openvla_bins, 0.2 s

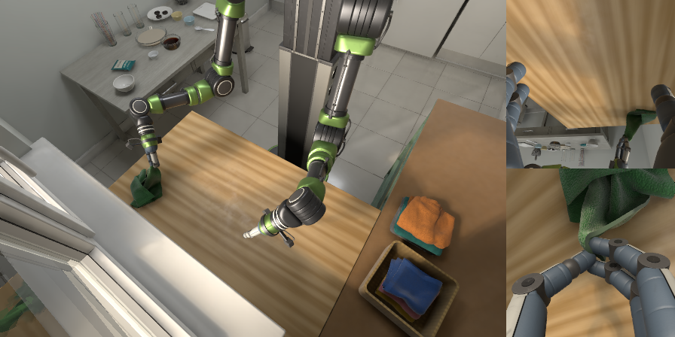R -413 -15 1105, -4 78 62, -49 -56 67, 0, tips 0 -4 141, 12 7 145, -12 2 144. L 37 176 856, -17 21 96, -82 52 -26, 126, tips 0 72 146, 12 -71 147, -12 -71 147. Base. Camera 1833, -7 -53 -85

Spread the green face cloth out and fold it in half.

144 126 121 121 116 122 0 128 128 128 128 128 128 128 128 128 128 128 128 128 128 128 254 128 128 128 128 128 128 128 128 128 128 128 128
